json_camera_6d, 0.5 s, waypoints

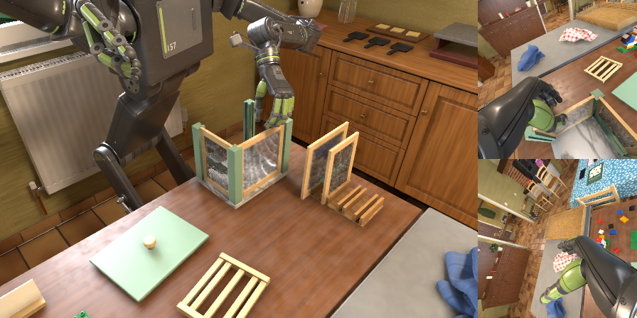R -94 -160 418, 88 43 -20, -47 81 -34, 96, tips 15 -12 123, 21 106 124, 4 106 125, -13 107 122, -28 104 102. L 65 -99 932, -26 87 41, -62 -48 62, 24, tips 16 -27 124, 21 -66 125, 4 -66 125, -13 -67 122, -28 -69 109. Base. Camera 720, -1 -80 -60
{"right": {"position": [-0.094, -0.160, 0.418], "rotation": [-0.017, -0.396, -0.918, -0.475, 0.811, -0.341], "gripper": 0.096, "thumb": [0.015, -0.012, 0.123], "index": [0.021, 0.106, 0.124], "middle": [0.004, 0.106, 0.125], "ring": [-0.013, 0.107, 0.122], "little": [-0.028, 0.104, 0.102]}, "left": {"position": [0.065, -0.099, 0.932], "rotation": [-0.743, 0.092, -0.663, -0.617, -0.480, 0.624], "gripper": 0.024, "thumb": [0.016, -0.027, 0.124], "index": [0.021, -0.066, 0.125], "middle": [0.004, -0.066, 0.125], "ring": [-0.013, -0.067, 0.122], "little": [-0.028, -0.069, 0.109]}, "base": [0.000, 0.000, 0.000]}

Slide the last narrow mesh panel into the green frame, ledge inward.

{"right": {"position": [-0.094, -0.160, 0.419], "rotation": [-0.018, -0.398, -0.917, -0.475, 0.811, -0.342], "gripper": 0.096, "thumb": [0.015, -0.012, 0.123], "index": [0.021, 0.106, 0.124], "middle": [0.004, 0.106, 0.125], "ring": [-0.013, 0.107, 0.122], "little": [-0.028, 0.104, 0.102]}, "left": {"position": [0.244, -0.174, 0.978], "rotation": [-0.741, 0.276, -0.612, -0.671, -0.292, 0.681], "gripper": 0.024, "thumb": [0.015, -0.027, 0.124], "index": [0.022, -0.066, 0.125], "middle": [0.004, -0.066, 0.125], "ring": [-0.013, -0.067, 0.122], "little": [-0.027, -0.069, 0.109]}, "base": [0.000, 0.000, 0.000]}
